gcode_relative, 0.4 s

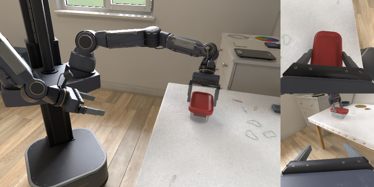R 460 91 850, 4 88 -47, 100 -5 0, 110. L 608 508 828, 39 -44 -81, -74 -67 1, 97. Camera 1131 -119 1273, -75 46 -47, 51 86 3

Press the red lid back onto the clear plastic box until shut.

T2 G91 G1 X1.6 Y4.5 Z-10.2 A0.1 B-0.1 C2.2 S86.9
